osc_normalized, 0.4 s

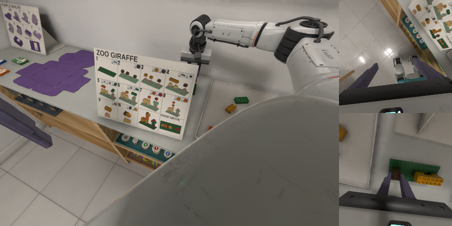R 515 -490 72, 8 -10 -99, 79 62 1, 30. L 345 139 294, 0 0 -100, 0 -100 0, 128. Base. Head -37 52. Camera 128 -44 500, 50 -38 -78, -60 -80 0

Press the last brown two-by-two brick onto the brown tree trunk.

[0.000, 0.000, 0.038, -0.001, -0.002, -0.001, 0.34, 0.000, 0.000, 0.000, 0.000, 0.000, 0.000, -1.00, 0.000, 0.000, 0.000, 0.000, 0.000]
